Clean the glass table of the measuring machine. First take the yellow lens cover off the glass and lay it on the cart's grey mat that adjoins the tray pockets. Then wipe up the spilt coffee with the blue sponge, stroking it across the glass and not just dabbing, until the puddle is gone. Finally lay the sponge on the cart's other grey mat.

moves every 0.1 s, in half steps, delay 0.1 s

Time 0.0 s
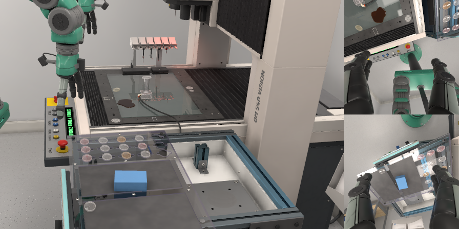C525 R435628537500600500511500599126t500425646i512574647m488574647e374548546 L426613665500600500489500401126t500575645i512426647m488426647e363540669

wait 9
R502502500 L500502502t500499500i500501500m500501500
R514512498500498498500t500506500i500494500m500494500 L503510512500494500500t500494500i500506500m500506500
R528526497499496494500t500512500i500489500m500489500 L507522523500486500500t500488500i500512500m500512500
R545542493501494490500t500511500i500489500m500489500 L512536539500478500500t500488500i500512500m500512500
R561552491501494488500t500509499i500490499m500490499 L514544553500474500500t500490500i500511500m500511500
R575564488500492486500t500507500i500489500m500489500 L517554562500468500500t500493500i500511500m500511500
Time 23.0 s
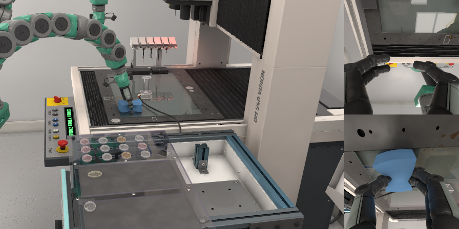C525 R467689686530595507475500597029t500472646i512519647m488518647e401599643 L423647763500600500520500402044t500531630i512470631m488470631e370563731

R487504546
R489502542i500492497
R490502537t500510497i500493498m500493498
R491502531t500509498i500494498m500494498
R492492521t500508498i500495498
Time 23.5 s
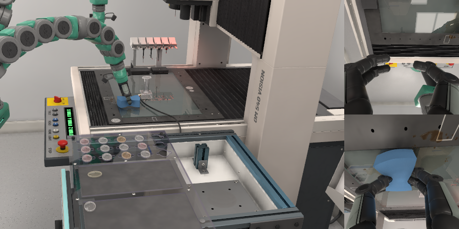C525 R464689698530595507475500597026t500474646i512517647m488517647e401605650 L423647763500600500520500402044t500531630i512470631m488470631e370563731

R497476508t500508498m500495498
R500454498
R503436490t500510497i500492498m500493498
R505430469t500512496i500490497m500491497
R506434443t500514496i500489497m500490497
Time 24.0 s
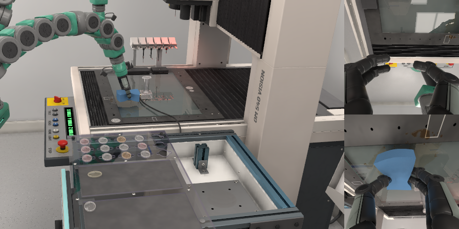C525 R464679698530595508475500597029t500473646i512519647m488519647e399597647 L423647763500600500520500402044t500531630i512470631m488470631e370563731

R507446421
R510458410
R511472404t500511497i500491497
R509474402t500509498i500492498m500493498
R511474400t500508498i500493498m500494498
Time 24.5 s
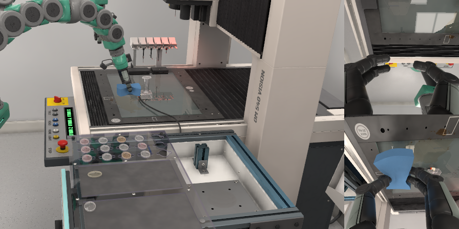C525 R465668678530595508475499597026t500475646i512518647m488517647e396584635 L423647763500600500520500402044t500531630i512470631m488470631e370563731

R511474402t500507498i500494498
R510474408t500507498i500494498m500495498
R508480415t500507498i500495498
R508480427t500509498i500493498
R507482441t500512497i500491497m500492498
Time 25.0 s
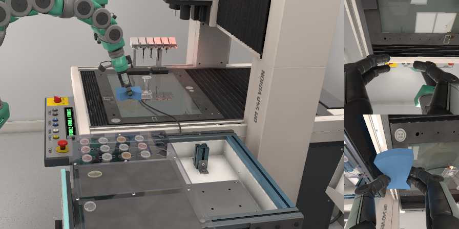C525 R467662653530595508475499597029t500473646i512520648m488519647e394574619 L423647763500600500520500402044t500531630i512470631m488470631e370563731

R504490461t500514496i500489496m500490497
R502496482t500514496i500488496m500489497
Ri500489497m500490497
Rt500511497i500491497m500492497
Rt500509498i500493498m500494498
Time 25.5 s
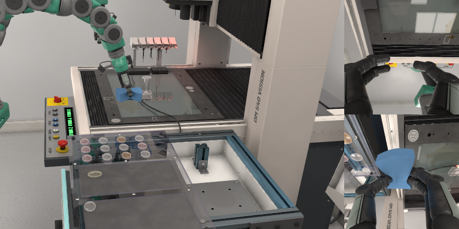C525 R468659645530595508475500597026t500475646i512518647m488517647e394571613 L423647763500600500520500402044t500531630i512470631m488470631e370563731

R497504510t500507498i500494498m500495498
R491508525i500495499
R483514546t500507499m500496499
R479520563t500509498i500493498m500494498
R473526580t500511497i500491497m500492498
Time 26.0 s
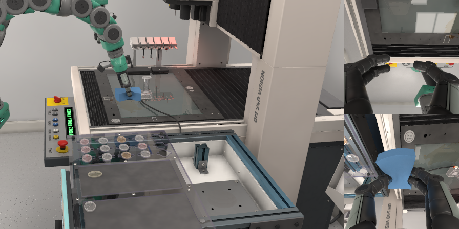C525 R467660650530595508475500597029t500473646i512520648m488518647e393572617 L423647763500600500520500402044t500531630i512470631m488470631e370563731

R470528592t500511497m500492498
R467528598i500492497m500493498
R467528600
R467530598t500510498i500493498
R467534596
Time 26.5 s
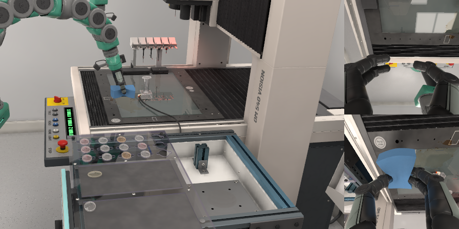C525 R458668676530595507475501597029t500473646i512519647m488518647e390582637 L423647763500600500520500402044t500531630i512470631m488470631e370563731

R467530598
R467530598
R470534588t500508498i500493498m500494498
R472540576i500494498m500495498
R482548556t500507498
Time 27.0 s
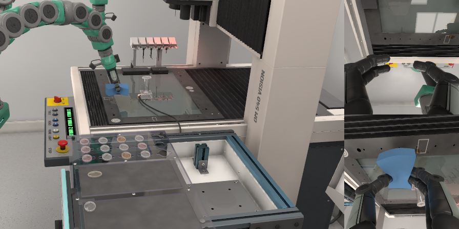C525 R451676699530595507475501597029t500473646i512519647m488518647e388592649 L423647763500600500520500402044t500531630i512470631m488470631e370563731

R490554533i500495498
R496548515t500508498i500493498
R498538504t500512497i500491498m500491498
R501526506t500515496i500488497m500489497
R502512514i500488496
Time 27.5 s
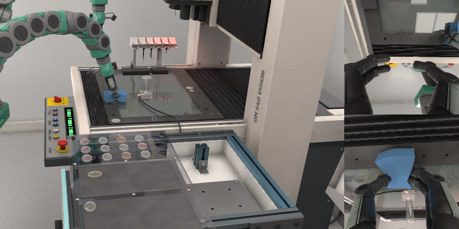C525 R448688707530595507475500597030t500472646i512520647m488519647e389602655 L423647763500600500520500402044t500531630i512470631m488470631e370563731

R501506524i500490497
R501504530t500511497i500493497m500493497
R502502534t500508498i500495498m500495498
R504502532t500507499i500496499m500496499
R501504528m500496499e508520517
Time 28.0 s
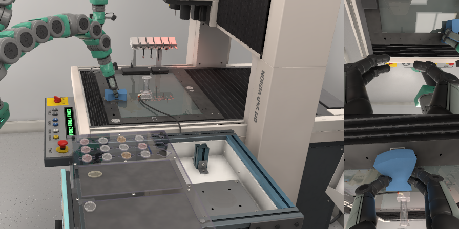C525 R448689713530595507475500597027t500474646i512518647m488517647e392607658 L423647763500600500520500402044t500531630i512470631m488470631e370563731

R501502526t500510497i500493498m500494498
R502490518m500493498
R501472508
R503450494
R506430479t500511497i500492497m500492497
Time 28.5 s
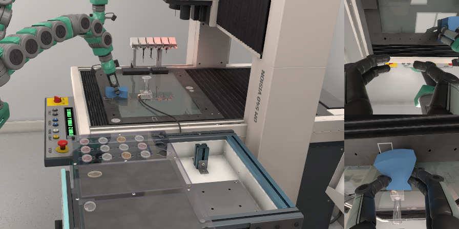C525 R449687718530595508475500597029t500473646i512519647m488518647e393610661 L423647763500600500520500402044t500531630i512470631m488470631e370563731

R513426456
R520438429
R528454406t500512497i500491498
R528468394i500491497m500491497
R528476394t500513496
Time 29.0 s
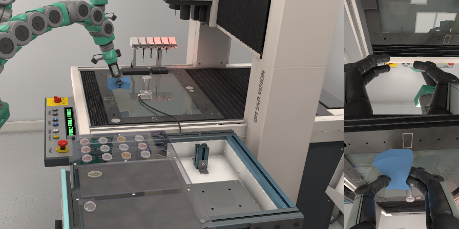C525 R453671704530595508475500597028t500473646i512519647m488518647e391594651 L423647763500600500520500402044t500531630i512470631m488470631e370563731

R530478394i500491497
R531476396t500511497i500492498m500493498
R528480394t500510498
R528478394t500509498
R530478394i500492498m500493498
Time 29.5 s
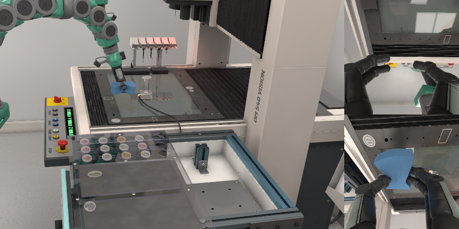C525 R460665673530595509475499597027t500474646i512519647m488518647e391578630 L423647763500600500520500402044t500531630i512470631m488470631e370563731

R529480398t500508498i500493498m500494498
R526480407i500494498m500495498
R523482419t500507498
R520488431t500507498i500494498
R513492454
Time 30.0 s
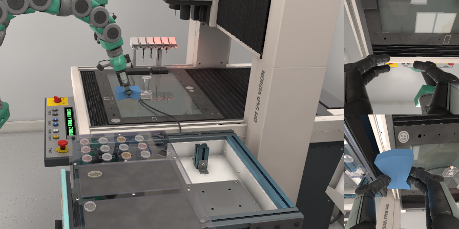C525 R467660649530595508475499597029t500473646i512520648m488519647e393571615 L423647763500600500520500402044t500531630i512470631m488470631e370563731

R506496481t500511497i500491497m500492498
Rt500514496i500489496m500490497
Rt500515496i500488496m500489497
Ri500489497m500490497
Rt500512496i500491497m500492497
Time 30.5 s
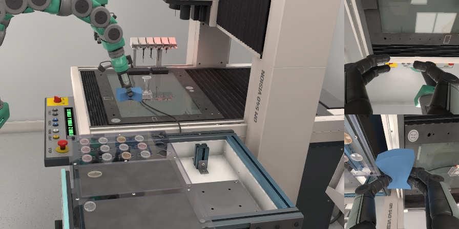C525 R468659645530595508475500597027t500474646i512519647m488517647e394571613 L423647763500600500520500402044t500531630i512470631m488470631e370563731

R503502488t500510497i500492498m500493498
R507502471500502500500t500507498i500494498m500495498
R515502450500504500500t500506499i500495499m500496499
R518500432500506500500t500506499
R524502413500506500500t500508498i500494498
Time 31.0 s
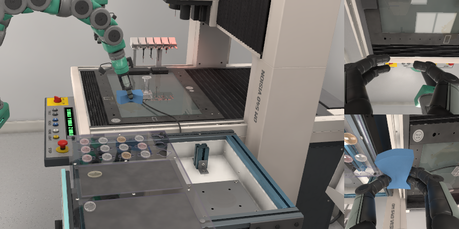C525 R470659639530595507476500597028t500473646i512519647m488518647e395571610 L423647763500600500520500402044t500531630i512470631m488470631e370563731

R527502400500506500500m500494498
R529502396500508500500t500508498
R528504392498508500500i500494498m500495498
R528506394498508500500i500493498m500494498
R526506392498508500500t500510498i500492498m500493498
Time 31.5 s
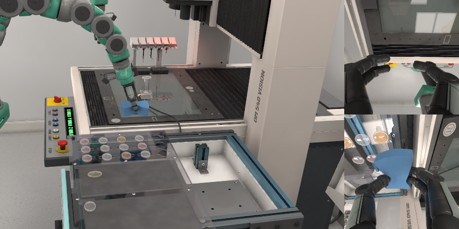C525 R476660613530595506482500598030t500472646i512520648m488519647e399569593 L423647763500600500520500402044t500531630i512470631m488470631e370563731

R526504392500508500500t500511497i500491497m500492497
R524504393500508500500
R524504393498508500500
R522504393498508500500m500493498
R520504391500508500500t500511497i500491498m500492498
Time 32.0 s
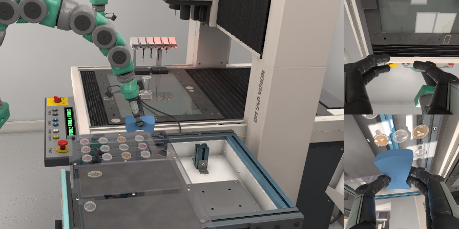C525 R483661585530595504489500599029t500473646i512520647m488518647e404570574 L423647763500600500520500402044t500531630i512470631m488470631e370563731

R518504391500508500500t500512497
R518504393498508498500i500491497
R518504391498508498500t500511497
R516504392498508500500t500509498i500492498m500493498
R514504390500508500500t500508498i500494498m500494498
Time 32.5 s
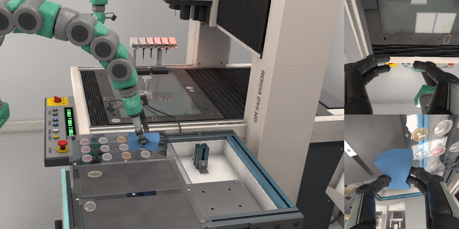C525 R487662556530595502496500600027t500474646i512519647m488518647e407573556 L423647763500600500520500402044t500531630i512470631m488470631e370563731

R512506392500508498500t500507498m500495498
R512506392498508498500t500506498i500495498
R512504390498508500500m500496499
R510502392498508500500t500509498i500493498m500493498
R508510392498508500500t500513496i500490497m500491497
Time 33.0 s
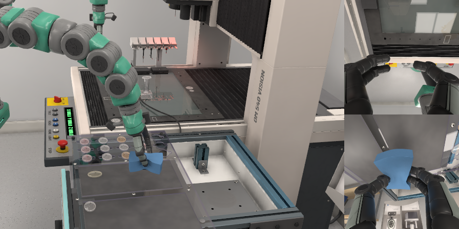C525 R491664527530595500503499600031t500472646i512520647m488519647e410577538 L423647763500600500520500402044t500531630i512470631m488470631e370563731

R510518392498508498500t500518495i500486496m500487496
R509536404500508498500
R507550421t500515496i500488496
R506558443t500511497i500491497m500492497
R504560463t500508498i500493498m500494498
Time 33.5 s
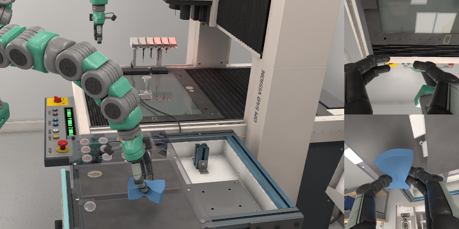C525 R492670501530595498509499600024t500476646i512517647m488516647e414587524 L423647763500600500520500402044t500531630i512470631m488470631e370563731

R502550480t500506498i500495498m500496498
R501538488t500505499m500496499
R501524494498502500500t500505499i500496499m500497499
hold
Rt500508498i500493498m500494498
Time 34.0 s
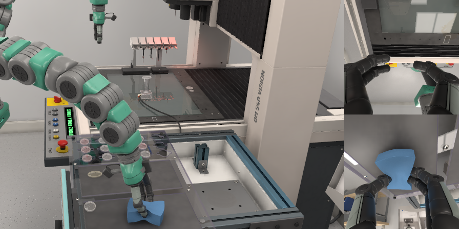C525 R493682495530595497510500600029t500472646i512520647m488519647e417594520 L423647763500600500520500402044t500531630i512470631m488470631e370563731

Rt500510497i500492497m500492498
R500502500t500511497i500491497
Rt500508498i500495499m500496499
Rt500495500i500510500m500510500
Rt500482500i500524500m500524500
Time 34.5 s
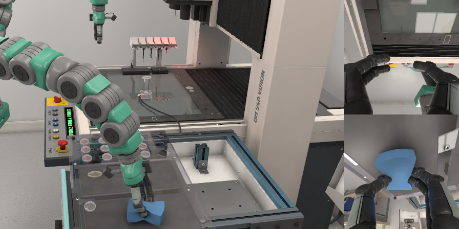C525 R493682495530595497510500599030t500473646i512520647m488519647e417594520 L423647763500600500520500402044t500531630i512470631m488470631e370563731

Rt500480499i500525499m500526499
Rt500483499i500521498m500522498
Rt500490499i500510499m500511499
Rt500497499i500503499m500503499
Rt500501500
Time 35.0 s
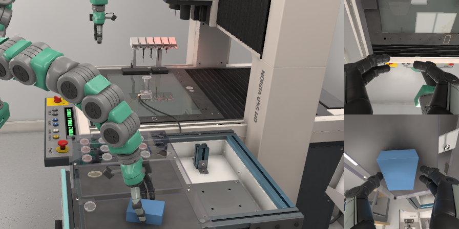C525 R493682495530595497510500599082t500449646i512549647m488549647e417594520 L423647763500600500520500402044t500531630i512470631m488470631e370563731

R500490500t500502500m500499500
R500476500
R496456500
R492440501
R486428502
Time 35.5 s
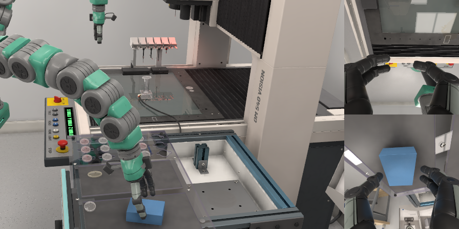C525 R493677495530595497510500599080t500451645i512548646m488548646e416592520 L423647763500600500520500402044t500531630i512470631m488470631e370563731

R478422502
R472426501
R470436501
R472448503
R476456505
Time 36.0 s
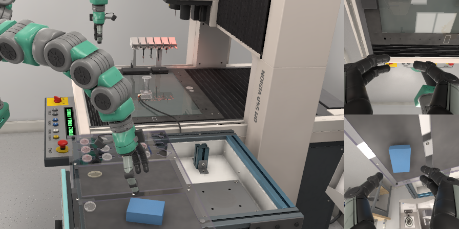C525 R486657495531595496510500599080t500451645i512548646m488548647e406578522 L423647763500600500520500402044t500531630i512470631m488470631e370563731

R484472502
R494490501
hold
hold
hold
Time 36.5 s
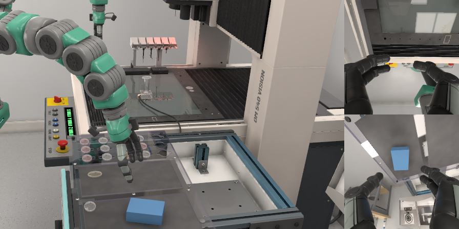C525 R483652496530595497510500599080t500451645i512548646m488548647e404576522 L423647763500600500520500402044t500531630i512470631m488470631e370563731

R500500500
hold
hold
hold
hold
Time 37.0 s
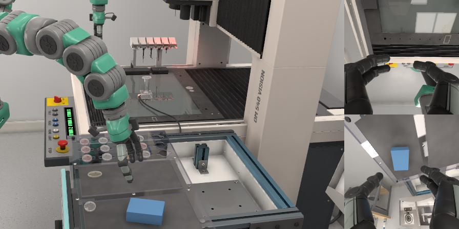C525 R483652496530595497510500599080t500451645i512548646m488548647e405576522 L423647763500600500520500402044t500531630i512470631m488470631e370563731

hold
hold
hold
hold
hold
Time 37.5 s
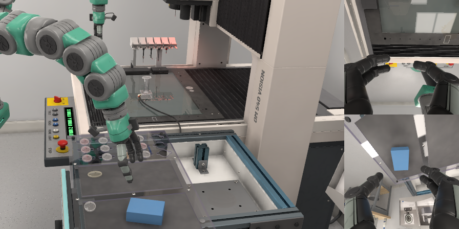C525 R483652496530595497510500599080t500451645i512548646m488548647e405576522 L423647763500600500520500402044t500531630i512470631m488470631e370563731

hold
hold
hold
hold
hold
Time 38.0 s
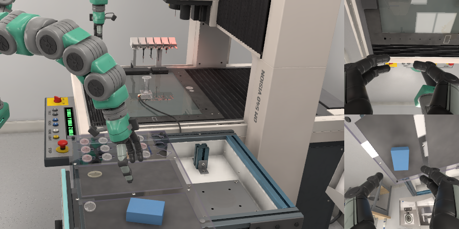C525 R483652496530595497510500599080t500451645i512548646m488548647e405576522 L423647763500600500520500402044t500531630i512470631m488470631e370563731

done
